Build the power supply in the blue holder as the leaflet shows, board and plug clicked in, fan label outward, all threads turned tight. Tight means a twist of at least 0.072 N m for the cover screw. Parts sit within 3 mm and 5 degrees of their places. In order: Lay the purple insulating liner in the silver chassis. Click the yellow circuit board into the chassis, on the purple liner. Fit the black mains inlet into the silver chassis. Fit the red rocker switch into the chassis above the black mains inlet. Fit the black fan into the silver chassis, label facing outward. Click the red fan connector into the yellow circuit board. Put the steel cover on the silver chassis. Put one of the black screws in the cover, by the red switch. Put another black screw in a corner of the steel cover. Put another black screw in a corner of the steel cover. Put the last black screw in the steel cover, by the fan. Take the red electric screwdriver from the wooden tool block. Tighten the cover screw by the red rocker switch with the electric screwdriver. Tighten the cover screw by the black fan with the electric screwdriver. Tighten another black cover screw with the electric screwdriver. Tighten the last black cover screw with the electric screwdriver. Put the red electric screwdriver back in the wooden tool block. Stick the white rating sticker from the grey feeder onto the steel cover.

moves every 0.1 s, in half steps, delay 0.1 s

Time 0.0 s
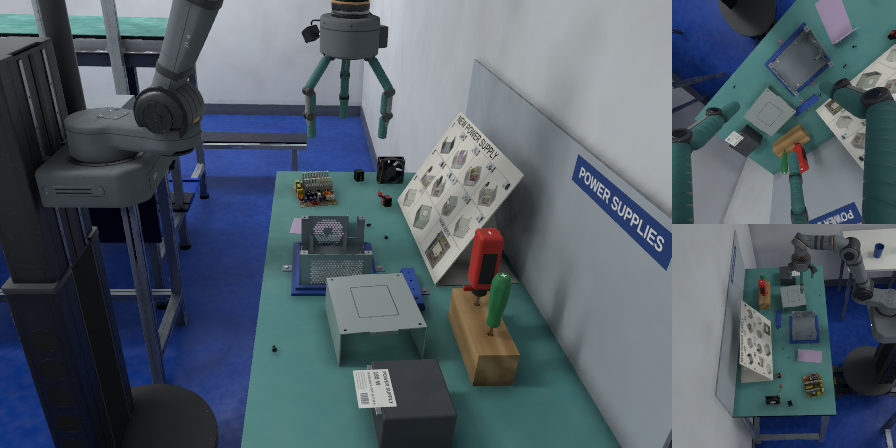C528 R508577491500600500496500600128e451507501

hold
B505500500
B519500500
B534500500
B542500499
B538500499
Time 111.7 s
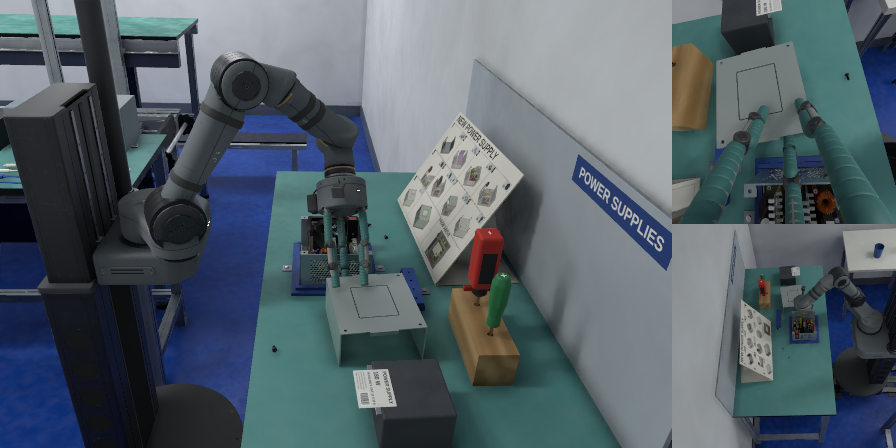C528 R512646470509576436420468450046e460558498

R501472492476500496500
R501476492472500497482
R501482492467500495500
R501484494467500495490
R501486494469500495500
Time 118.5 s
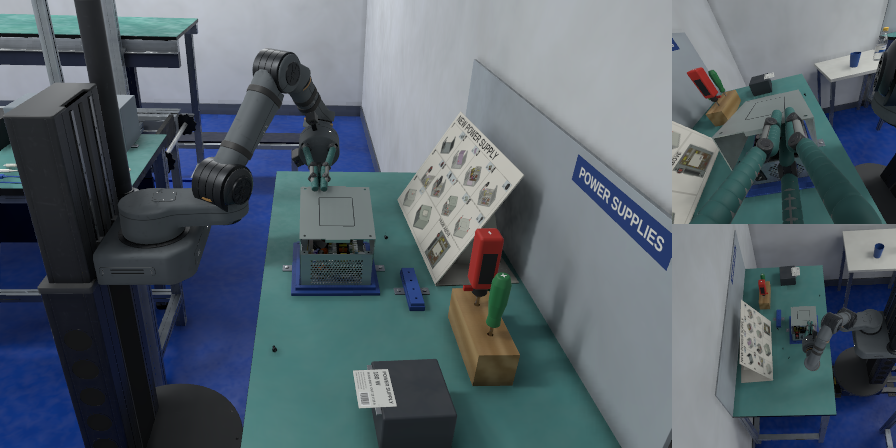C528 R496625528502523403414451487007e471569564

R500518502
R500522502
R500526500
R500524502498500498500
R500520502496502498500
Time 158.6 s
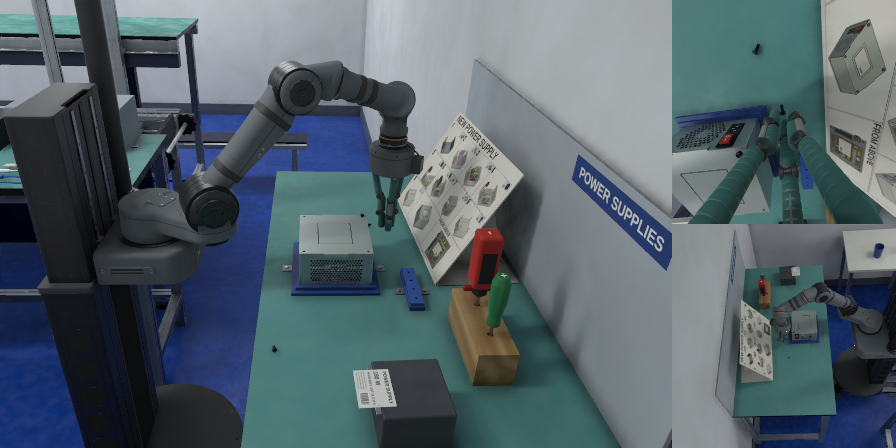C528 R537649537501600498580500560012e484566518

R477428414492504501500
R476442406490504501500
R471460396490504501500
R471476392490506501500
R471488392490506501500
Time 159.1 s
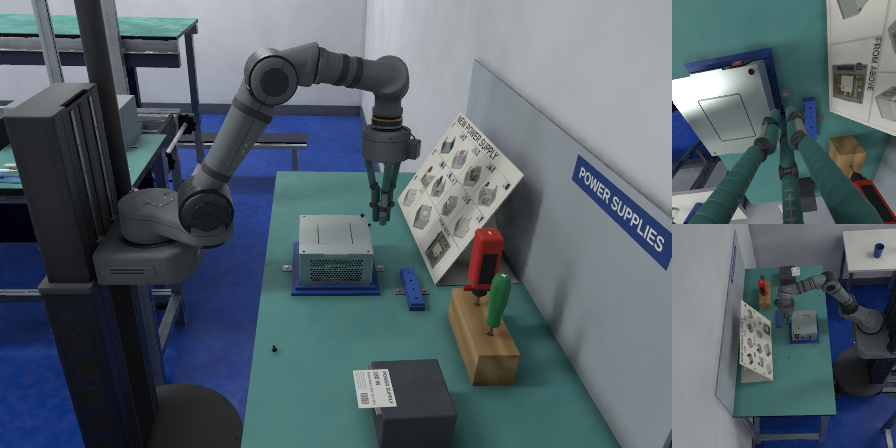C528 R530634512501600491582504556012e474558506

R474498402490504501500
R477506416492504501500
R483512435492502501500e483500468
R487516451494502501500e487502475
R493516469
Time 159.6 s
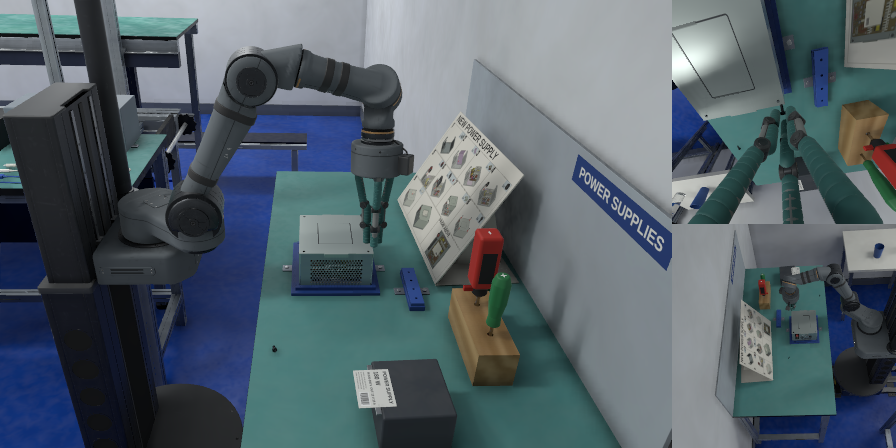C528 R524635490501599484584508553012e466555495

R496512482
hold
hold
hold
hold
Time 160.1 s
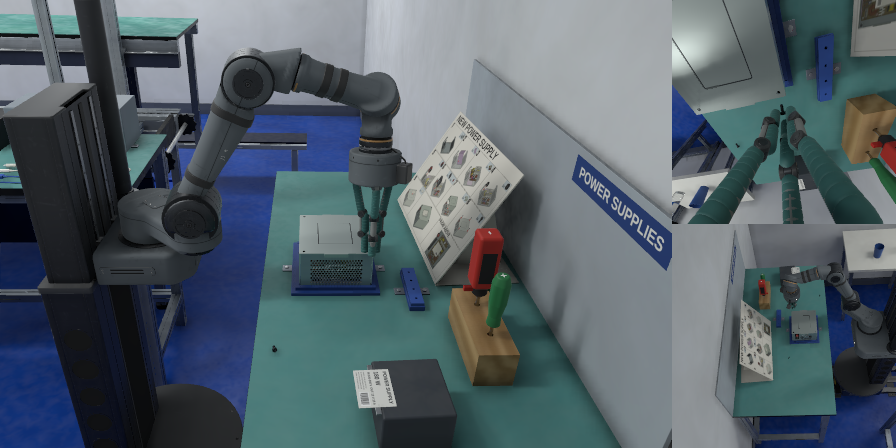C528 R523637486501599483585508553012e465555493

R500500500
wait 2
R500504502490500499500
R498510502480500498500
R499518506470500499500
R499520506464500500500
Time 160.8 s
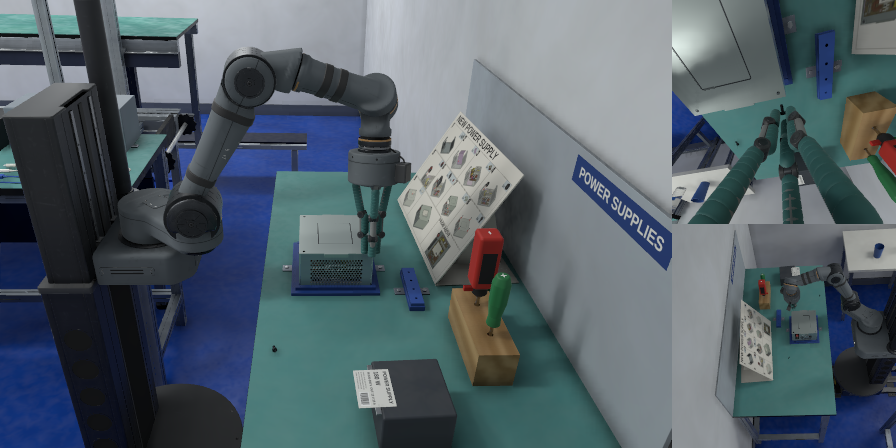C528 R523638486501597477585511552012e465555495

R501518506466500497500
R500514504472500499500
R498506504482500500500
R501500506490500499500
R499494506
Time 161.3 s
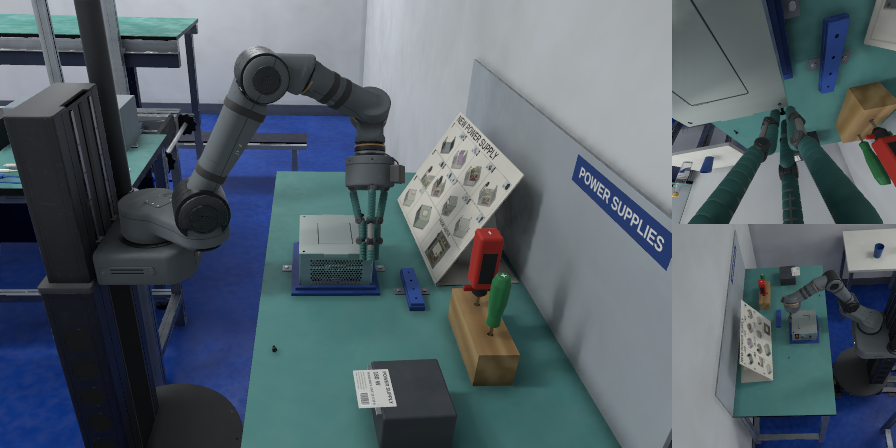C528 R523642488502587452585524547012e470557505

R499490506
R499490506
R501492508502500502500
R501494508508500501500
R500496504516500500500
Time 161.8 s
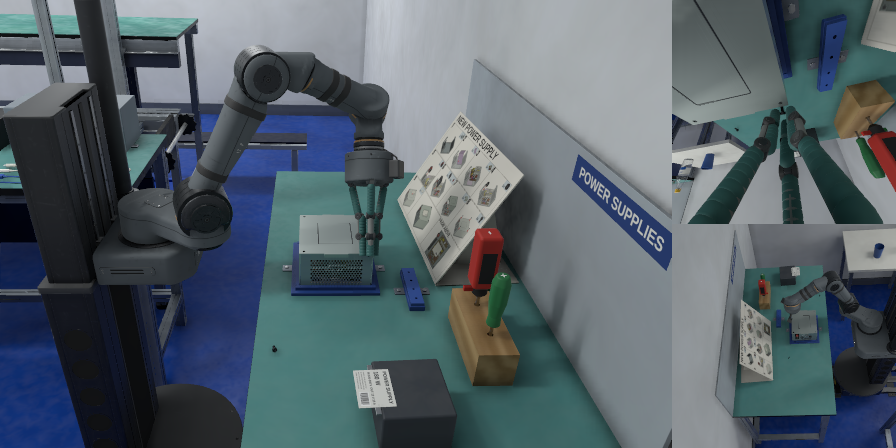C528 R523640489502587450585525546012e469556507

R498498500528500501500
R498500500538500502500
R500500498544500502500
R500500498544502500500
R500498500538500500500
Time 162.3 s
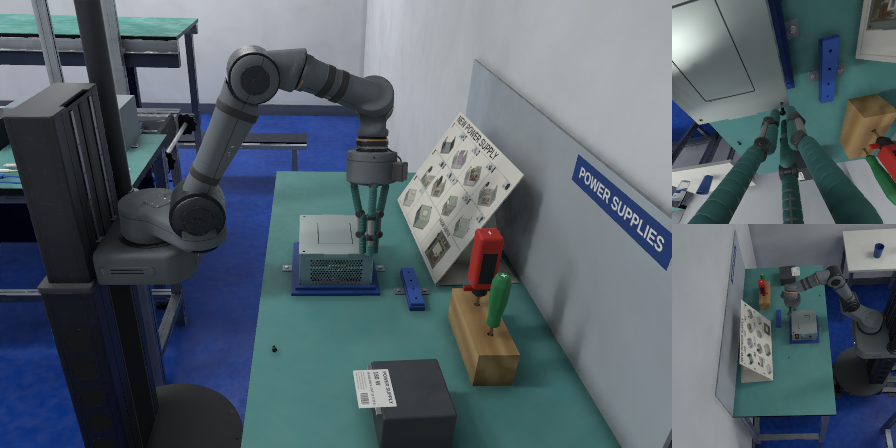C528 R523639490501597476585512552012e466555497

R500494502530500501500
R501490506520500500500
R501486508510500499500
R499488508
R499494508
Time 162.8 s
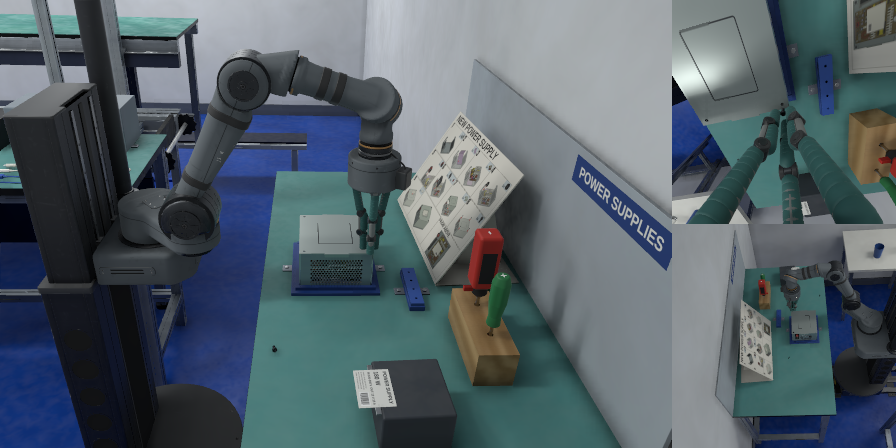C528 R523637491501600500585499553012e464555490

R501500506
hold
hold
hold
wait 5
R500504502494500503500
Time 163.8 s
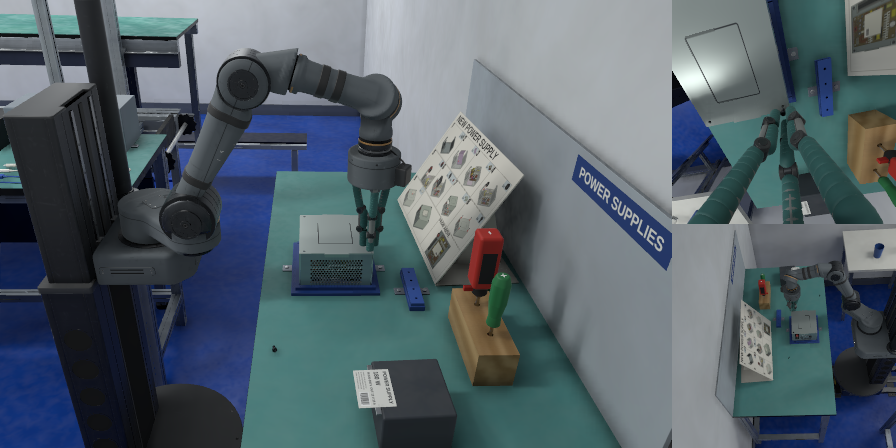C528 R523637492501600500585499553012e464555490

R500506504488500503500
R503508506488500503500
R500506504492500503500
R500504500
R500502500498500500500
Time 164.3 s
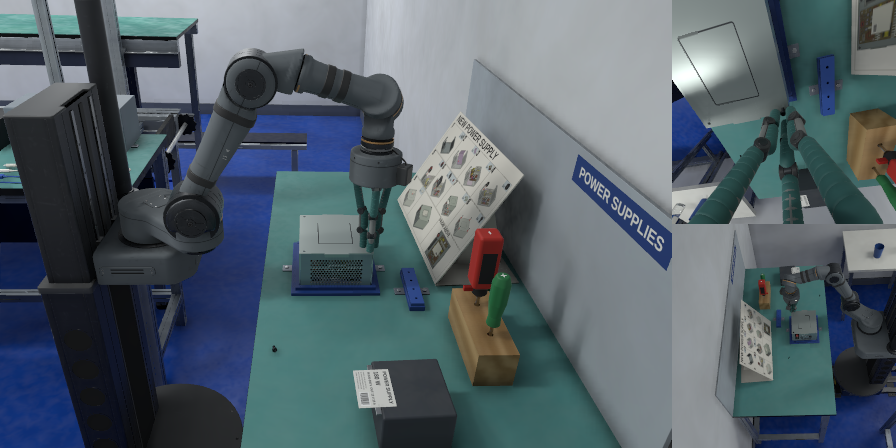C528 R523638493498600493585505553012e466556493

hold
hold
hold
R500502500
R500504500
R500506500
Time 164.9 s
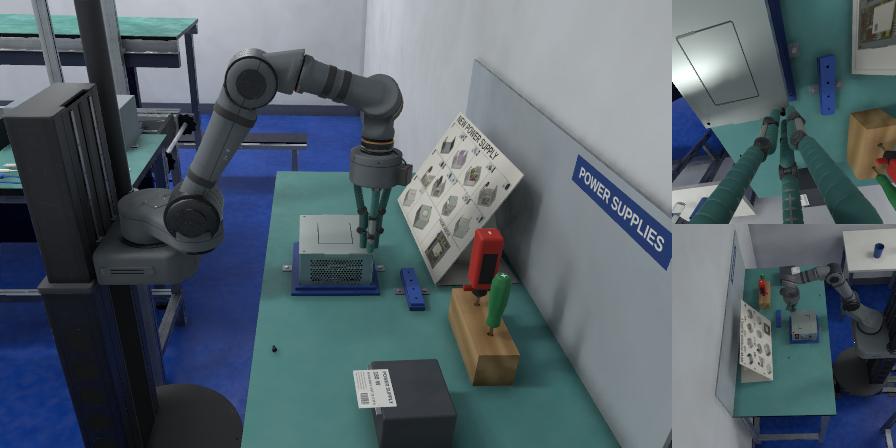C528 R523638493498600492585506553012e467556494

R500506500
R500506500
hold
hold
hold
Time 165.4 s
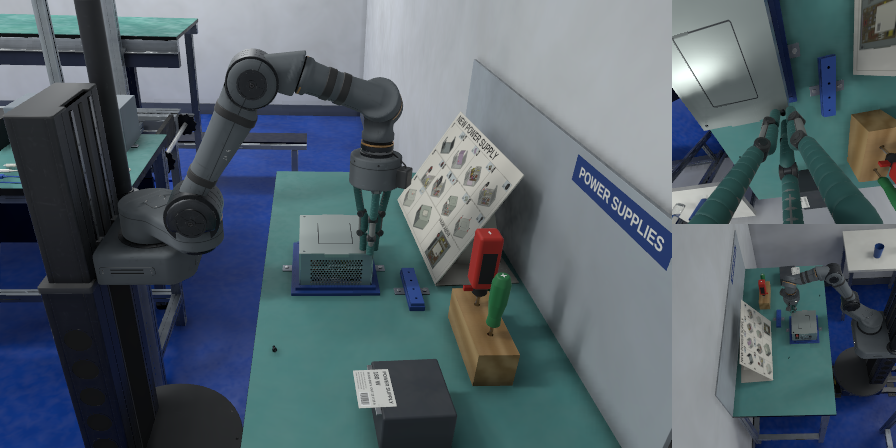C528 R523640493498600492585506553012e467556494

hold
hold
hold
hold
R500500500500500500508
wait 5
R500486498500500500506
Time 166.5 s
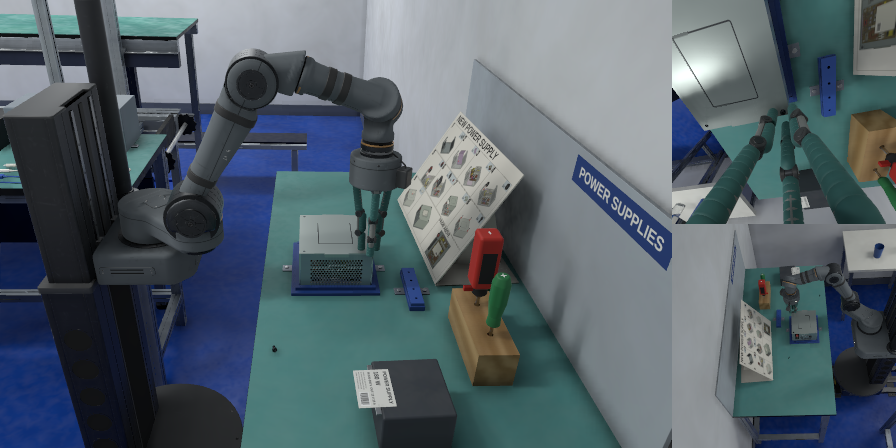C528 R523640493498600492585506553020e467556494

R495474494
R482472478502498500500
R463482457502496500500
R445500437504494500500
R434518426504492500500
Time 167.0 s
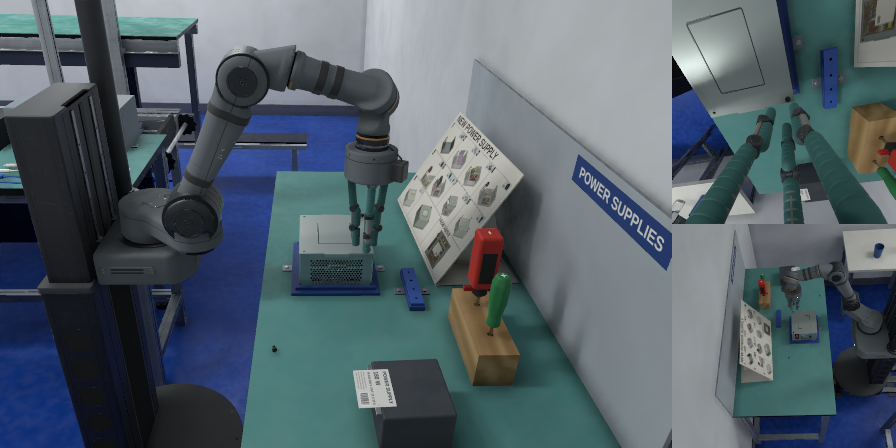C528 R519635488499600493584505554026e462554491

R430530421504492500500
R430534421504492500500
R430536421504492502500
R430536421504492502500e453500457
R432536423502492500500
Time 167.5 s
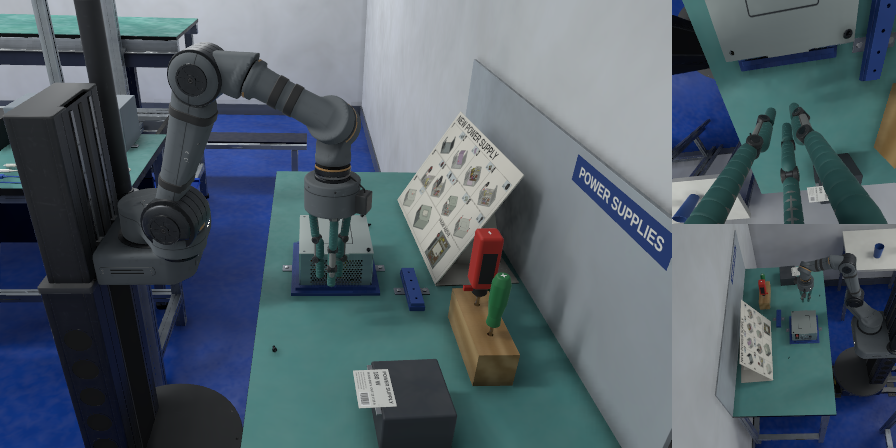C528 R501642467500600497580502560026e446551480

R432536423502492500500
R441532432502494500500
R448528441502494500500
R457522452502496500500
R466516463502496500500
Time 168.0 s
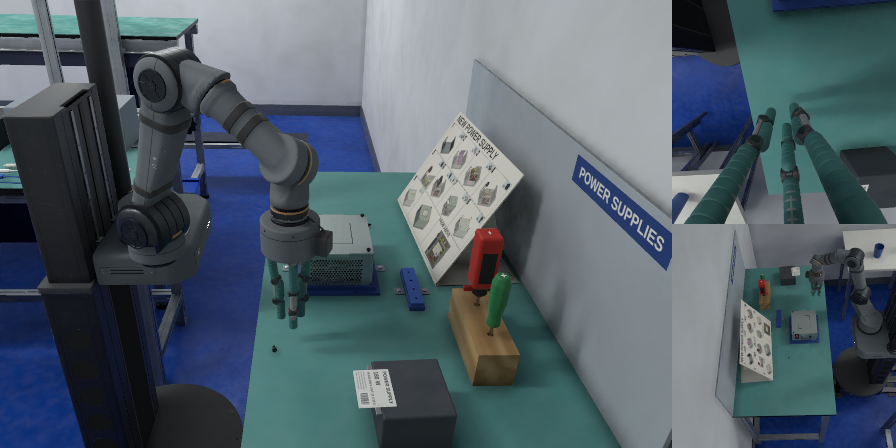C528 R484652448501600499575500566026e436551471

R479512474
R488508485
R493504495
R498500498
hold
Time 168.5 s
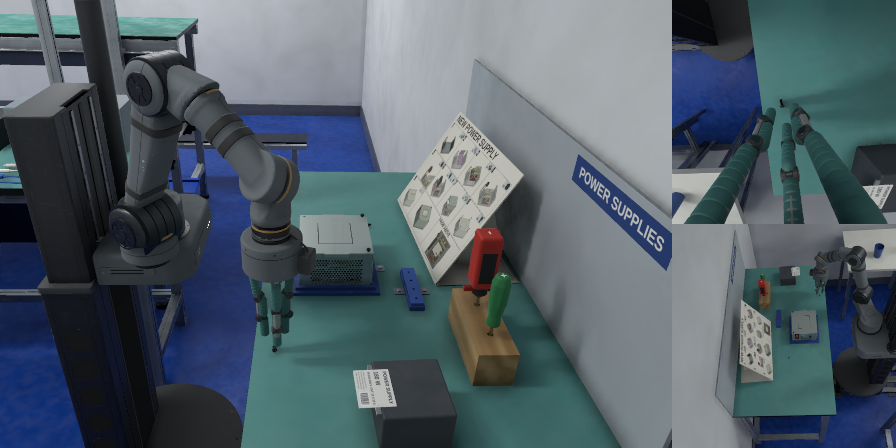C528 R479655442501600500574499567026e434552467

hold
hold
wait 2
R500514498
R500528496500498502500
R500536496
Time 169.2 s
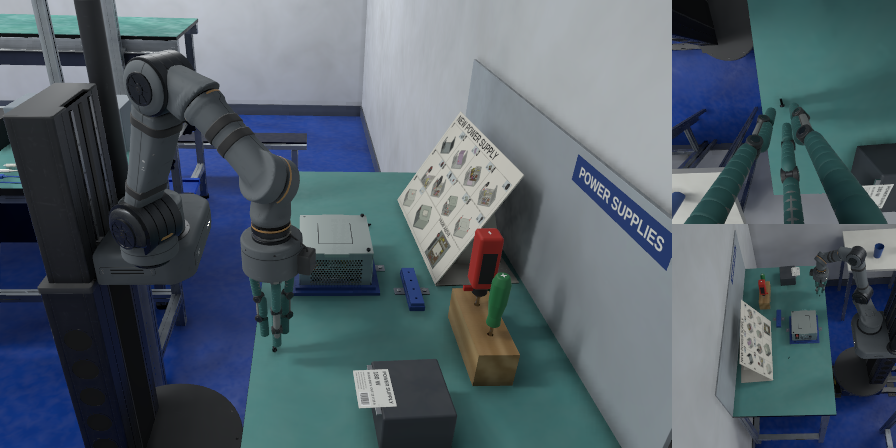C528 R479655442501600500574499567026e435552467

R500538496
R498530498
R500518500
R500508500
hold
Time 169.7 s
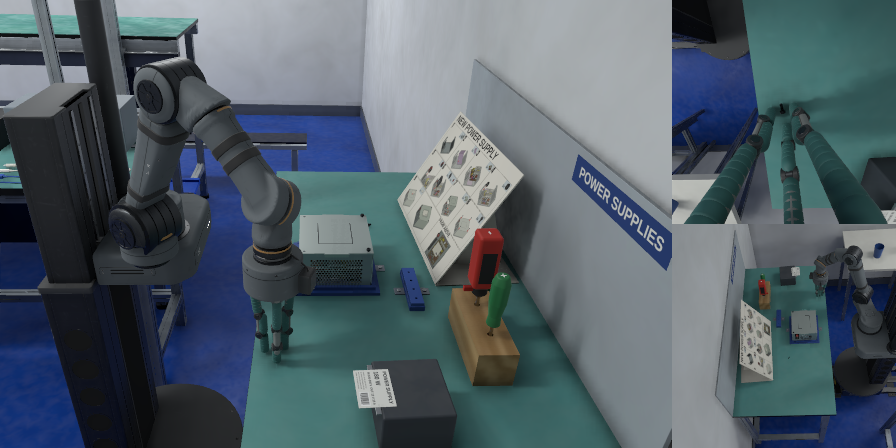C528 R479664441500600500574500567026e439554464

hold
R500500500500500500484
hold
hold
hold
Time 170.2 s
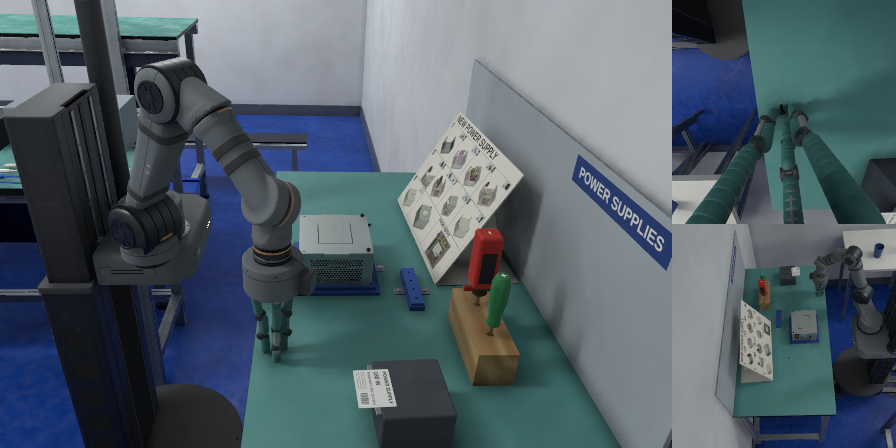C528 R479664441500600500574500568018e439554464

hold
hold
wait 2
R500486500
R500470504
R506458523498502500500
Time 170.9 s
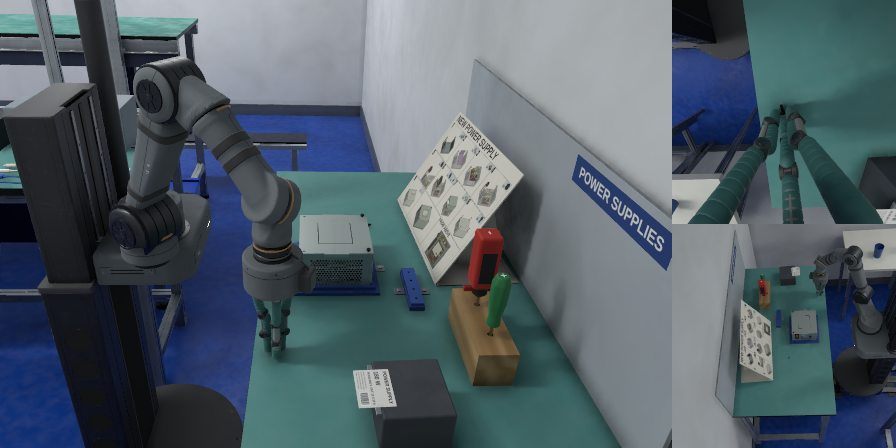C528 R479662441500600500574500568012e438554465

R513454551494506499500
R522452578490510499500
R526450598490512499500
R527450604490512499500
R527452604490512499500e490494539
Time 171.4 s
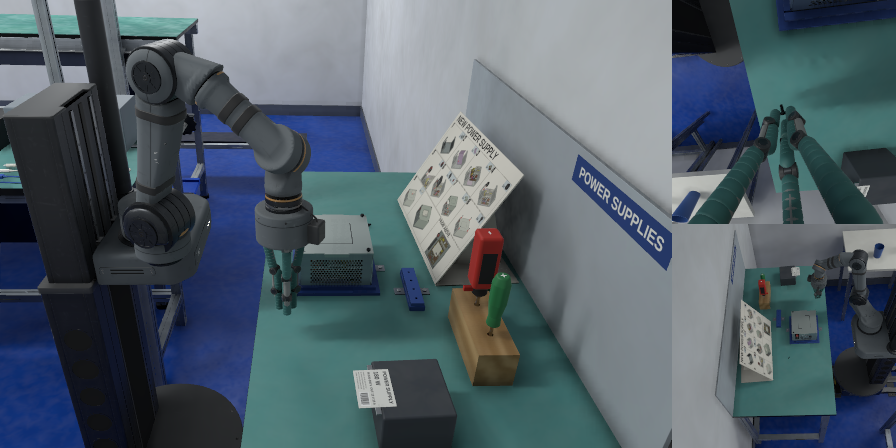C528 R483649459501600493579504562012e432550477

R524456596490510499500
R523460584492510499500
R519468568494508501500
R513476553496506500500
R510484535498504500500
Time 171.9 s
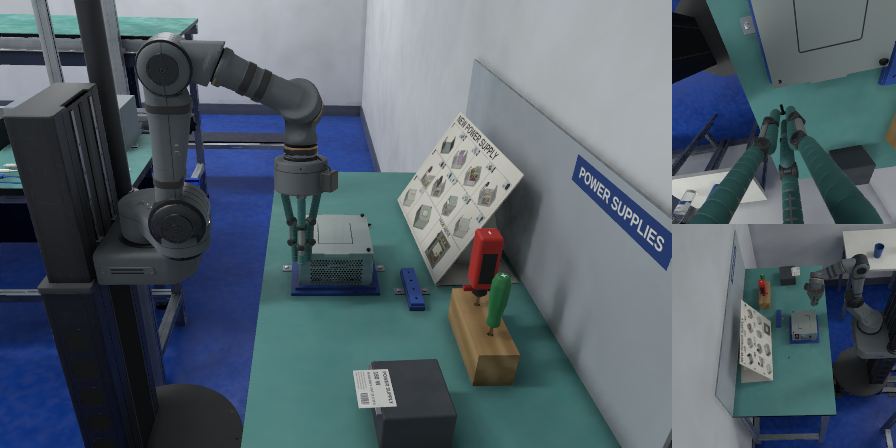C528 R489638482501599484584508554012e432549486

R506490521
R503496510
R500500502500500500500
hold
R500500500
hold
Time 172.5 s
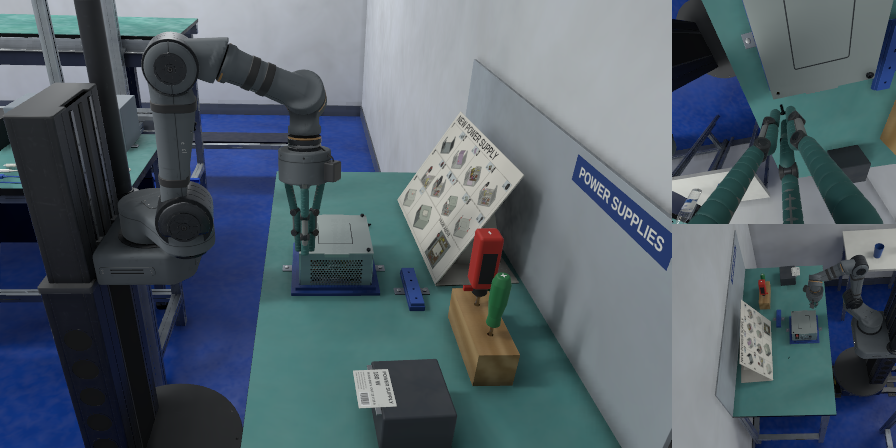C528 R490637486501599483585508553012e434549488

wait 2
R500504500492500499500
R500512502482500500500
R498518504470500499500
R498522504464500500500
R498520504466500499500
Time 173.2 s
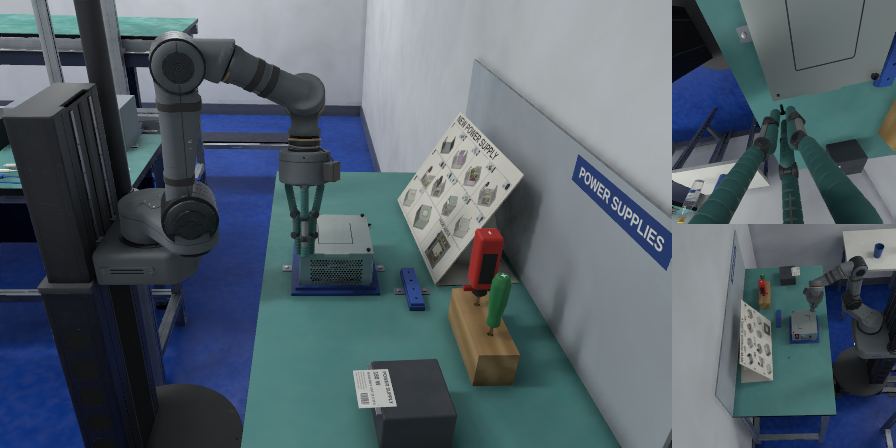C528 R490639486501596471585514551012e436549490

R500514504472500499500
R500506504482500500500
R498498504492500499500
R499494506
R499492506500500500500
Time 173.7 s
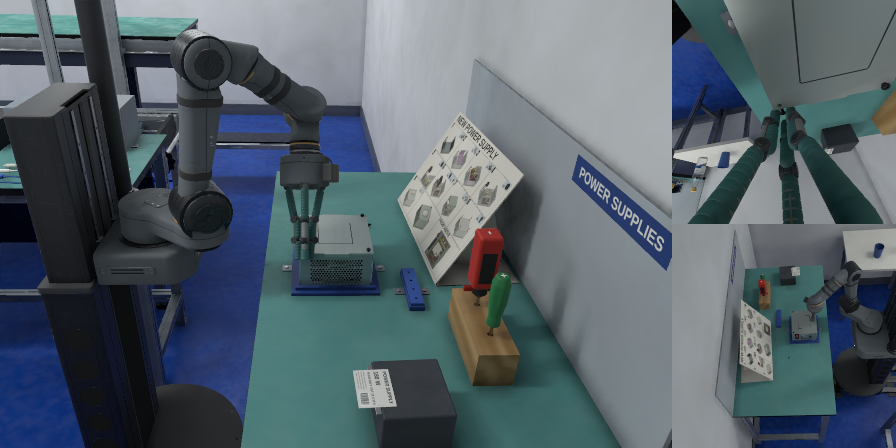C528 R490642487502587451585524547012e444549498

R499490508
R501490508
R501494506508500501500
R500498502516502502500
R500500500528502501500
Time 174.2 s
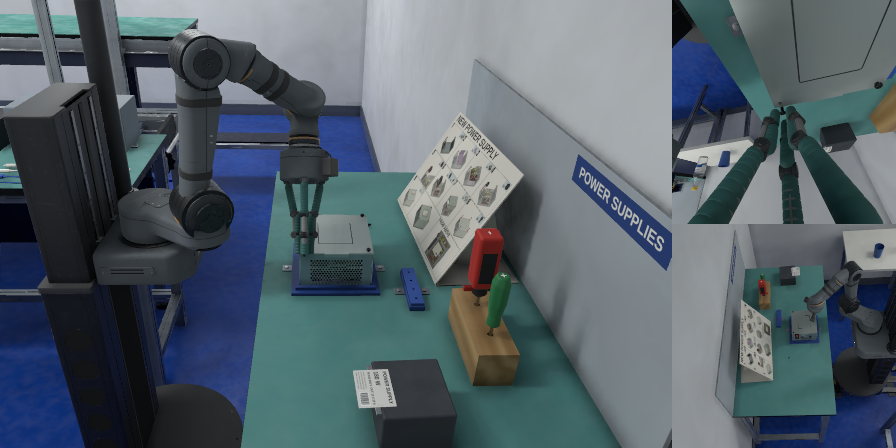C528 R489640489502588452585524547012e443549497

R498500500538500500500
R498498500544500502500
R500498500544500502500
R502498500538500500500
R500496502530500499500
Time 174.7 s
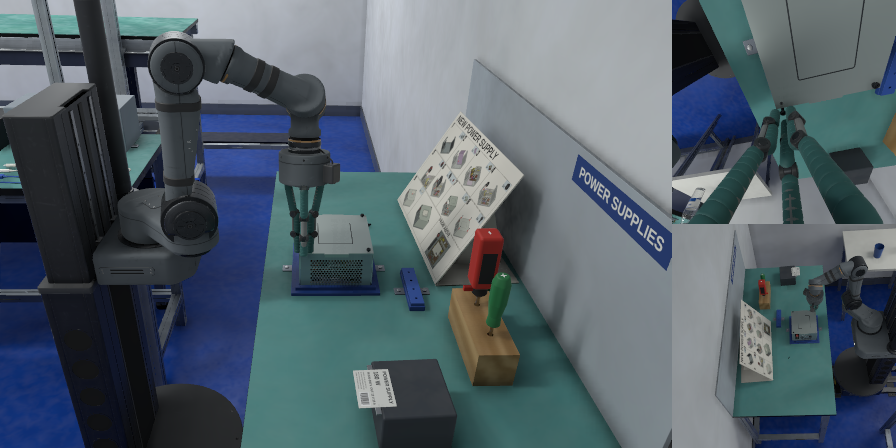C528 R489639489500599485585508552012e435549489

R498490504518500500500
R501486506508500499500
R501490510502500500500
R499494508
R499498506
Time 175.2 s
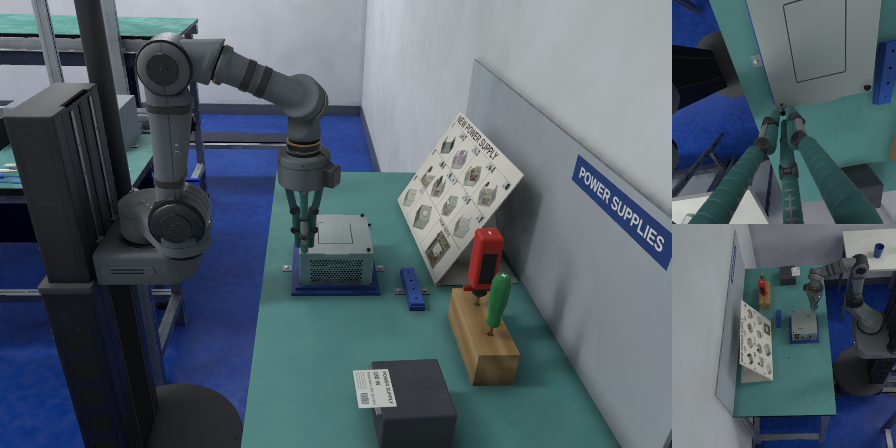C528 R489637490501600500585499553012e433549486

hold
hold
hold
hold
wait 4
R500504502498500498500
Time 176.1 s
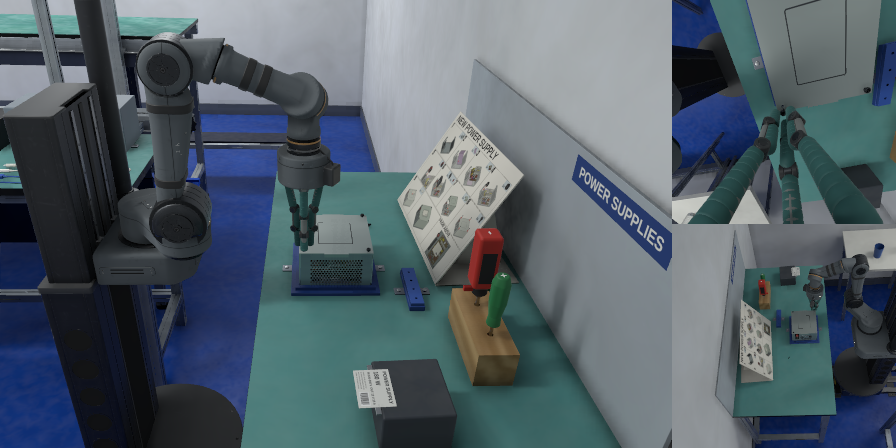C528 R489637491500600500585500553012e432549486

R500508504498500496500
R500508504498500496500
R500506500498500498500
R500504500
hold
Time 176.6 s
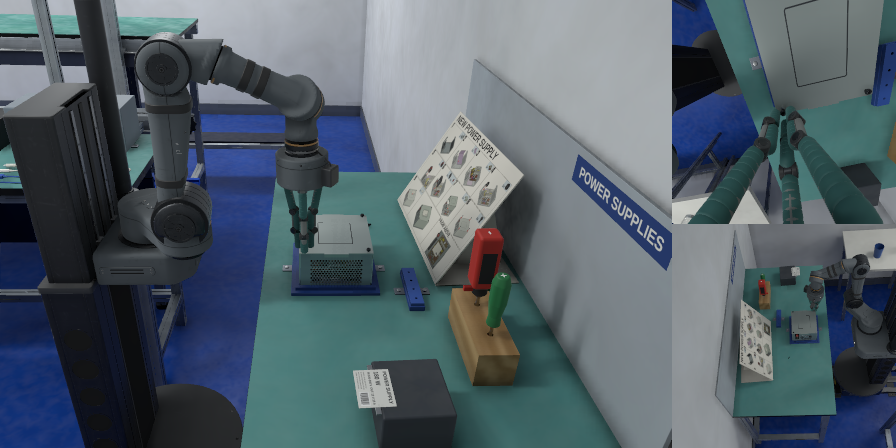C528 R489638491503600498585499553012e432549486

hold
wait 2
R500502500
R500504500
R500506500
hold
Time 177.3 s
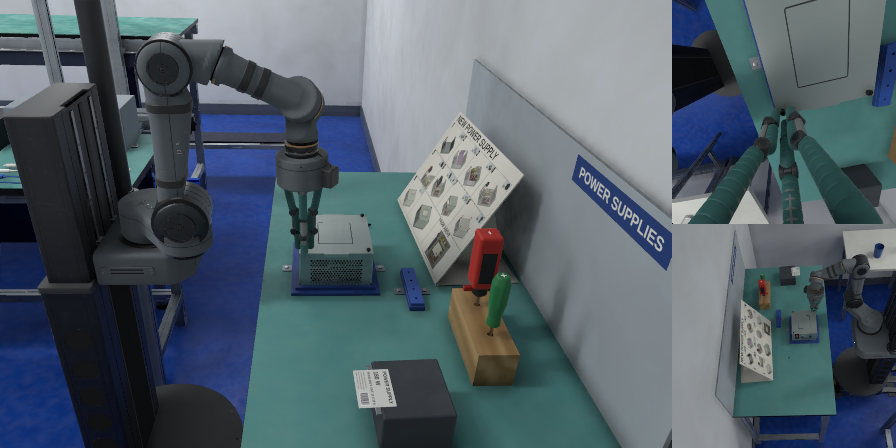C528 R489639491502600498585499553012e432549486

R500504500
R500504500
hold
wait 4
R500502500
R500504500500500500508
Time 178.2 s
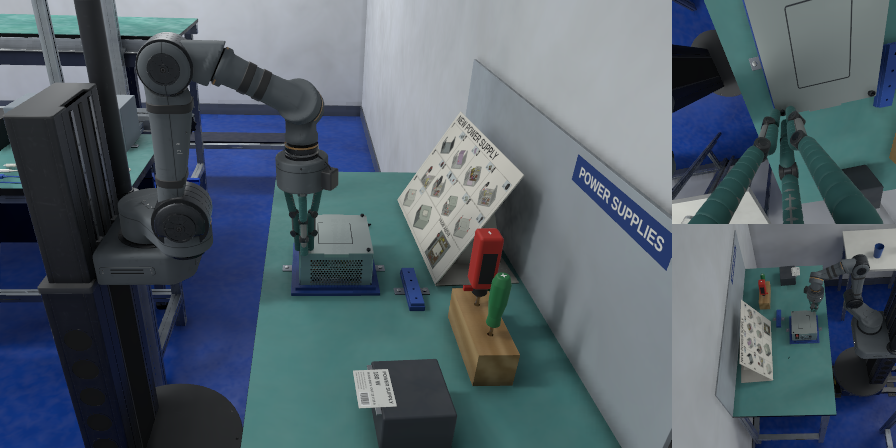C528 R489640491502600498585499553012e432549487

hold
R500500500
hold
hold
hold
R500486500500500500506
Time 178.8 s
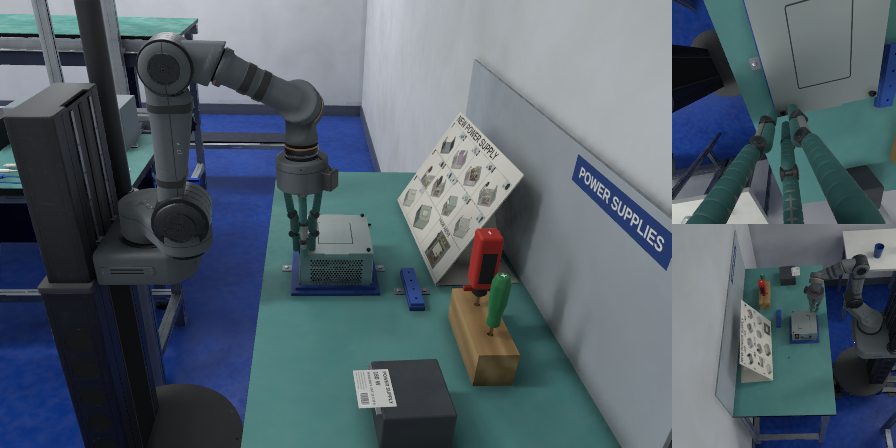C528 R489640491502600498585499553020e432549487

R502472504500502500500
R515470527500508500500
R530480553500514500500
R544492580500522502500
R552498595500526502500
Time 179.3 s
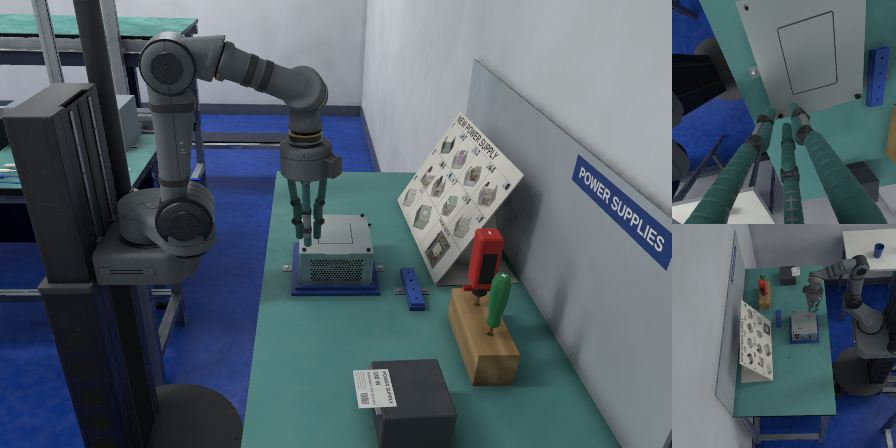C528 R492635497503600498588499548026e434549489

R555500603502528500500
R555500605502528498500
R555502605502530500500
R557502605502530500500e570514559
R557504603502528498500e568518559
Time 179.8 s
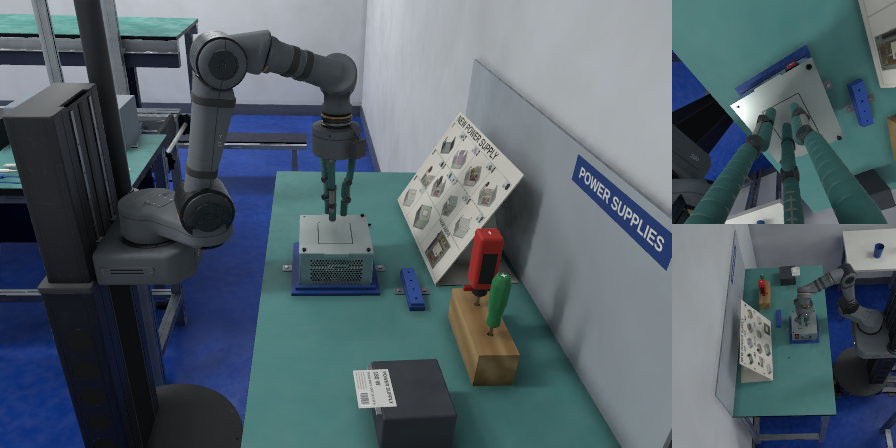C528 R507635524501600498597500524026e453550503

R555510601504528498500
R550534595504526498500
R547558584502522498500
R539564570502520498500
R532560559502518498500
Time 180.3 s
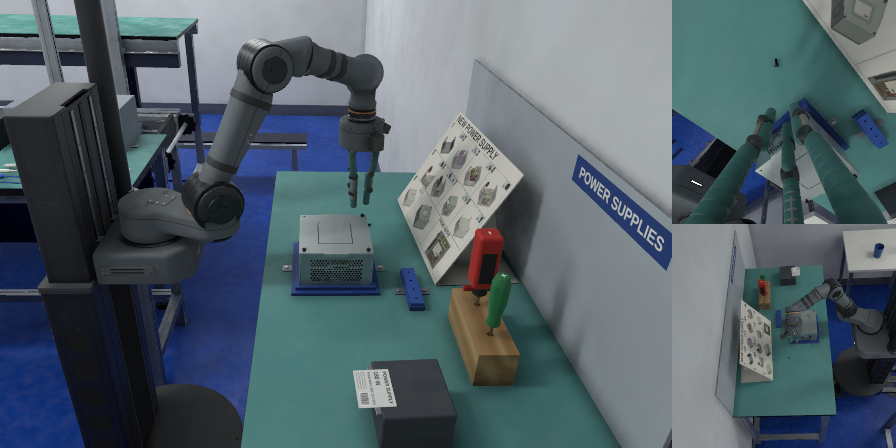C528 R520642550500600499600500499026e471557521

R527550548502512498500
R522540536502510498500
R514526523
R509514513502504498500
R505506506
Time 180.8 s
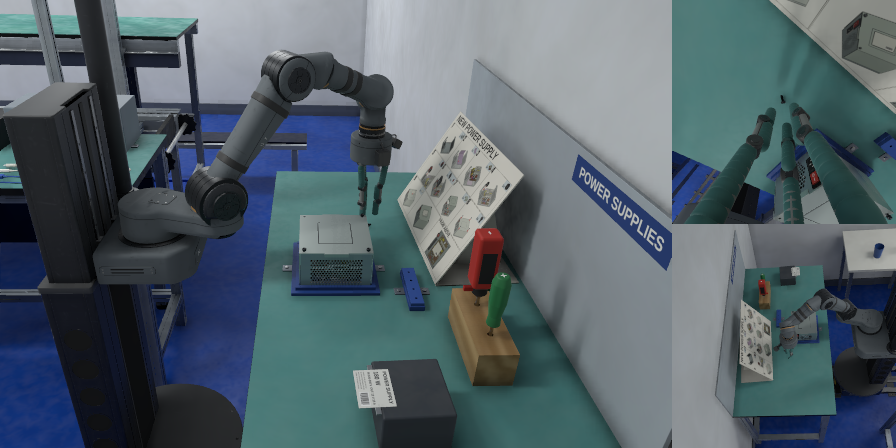C528 R527654562500600499599500487026e480563531

hold
hold
hold
hold
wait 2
R498512498500496500500
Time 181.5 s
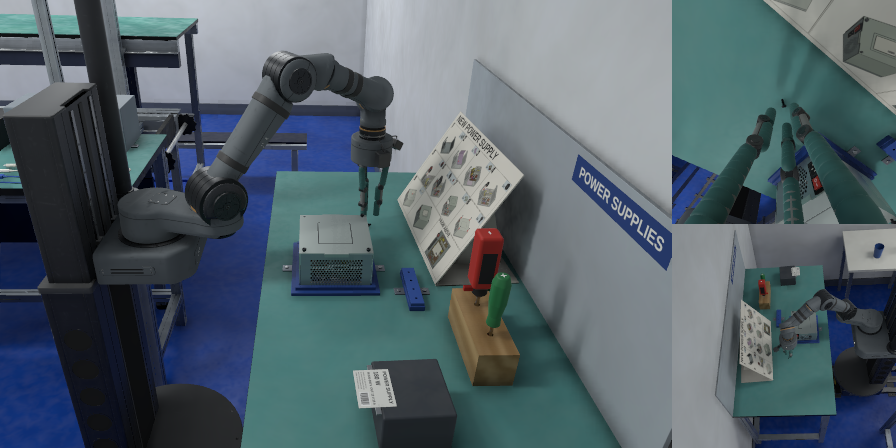C528 R527654562501600500599499486026e480564531

R498526496502494502500
R498536496502492502500
R500538496500492500500
R498530498500494500500
R500520498
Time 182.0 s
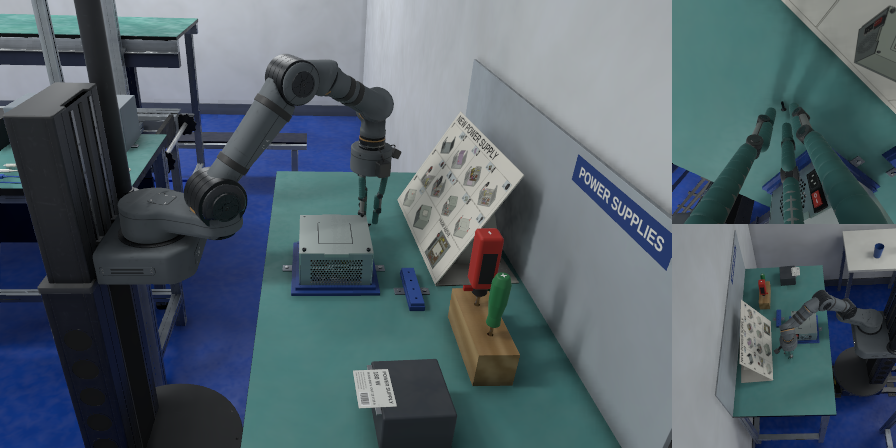C528 R527661562500600500600500492026e482565531

hold
hold
R500502500500500500485
hold
hold
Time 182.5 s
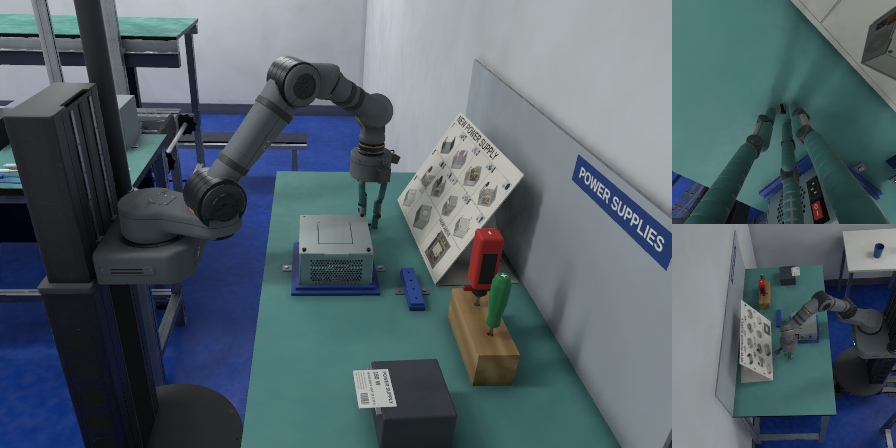C528 R527664561500600500600500493026e483566531

R500500502
hold
R500500500500500500497
hold
R500500500
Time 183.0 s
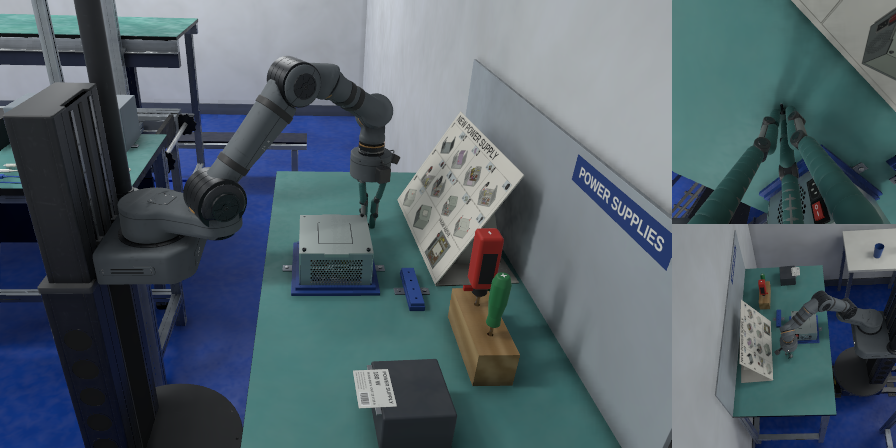C528 R527664561500600500600500493012e483566532

R500500500500500500496
R500500500500500500508
hold
hold
hold
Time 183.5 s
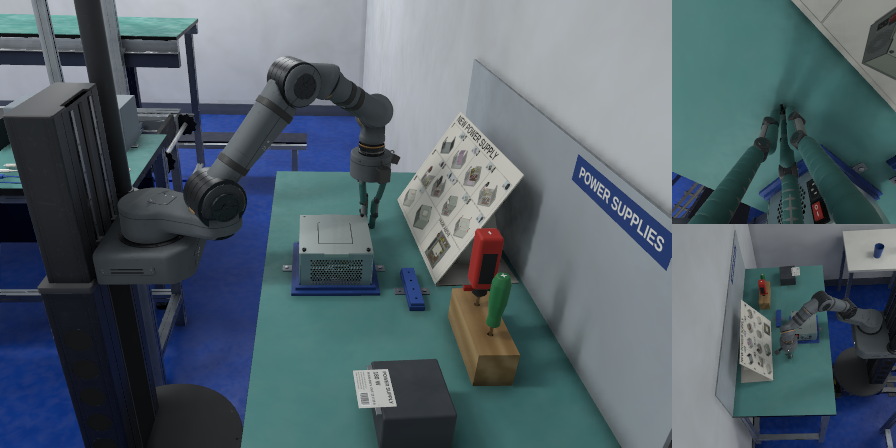C528 R527664561500600500600500493012e483566532

hold
R500486500
R500470500500502500500
R491454495500506500500
R478446486498512502500
R457442470498524504500
